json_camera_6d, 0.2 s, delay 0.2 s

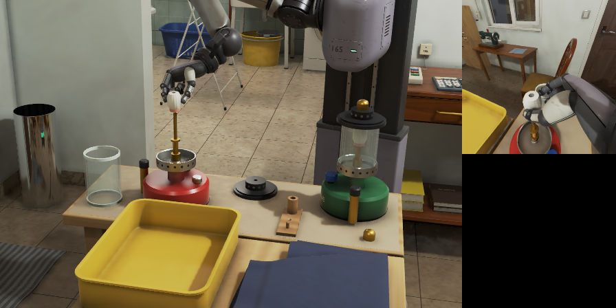R -130 -128 1553, -14 89 -43, -98 -9 15, 16, tips 14 19 104, 13 59 105, 5 37 58, -8 34 51. Base. Camera 720, 2 -93 -37
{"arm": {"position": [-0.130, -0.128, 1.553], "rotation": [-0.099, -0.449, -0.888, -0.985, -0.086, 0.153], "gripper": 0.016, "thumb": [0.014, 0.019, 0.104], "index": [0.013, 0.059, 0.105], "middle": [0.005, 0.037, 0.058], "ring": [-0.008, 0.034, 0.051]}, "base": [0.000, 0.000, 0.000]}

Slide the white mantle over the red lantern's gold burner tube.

{"arm": {"position": [-0.130, -0.073, 1.574], "rotation": [-0.099, -0.448, -0.889, -0.985, -0.085, 0.152], "gripper": 0.001, "thumb": [0.014, 0.024, 0.103], "index": [0.013, 0.055, 0.104], "middle": [0.005, 0.037, 0.058], "ring": [-0.008, 0.034, 0.052]}, "base": [0.000, 0.000, 0.000]}
